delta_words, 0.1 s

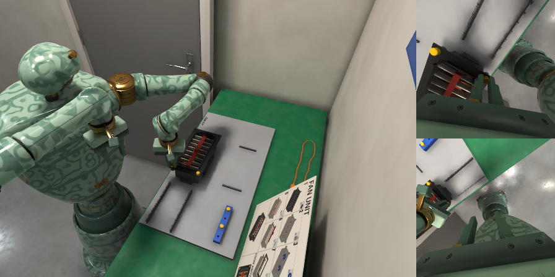R -289 625 547, 1 100 0, -68 1 -73, 40. L -146 815 673, 0 100 -1, -100 0 4, 12. Camera 918, 0 71 71, 100 1 0

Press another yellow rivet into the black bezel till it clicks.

R right 0 L up 2 tipaway 0 close 11
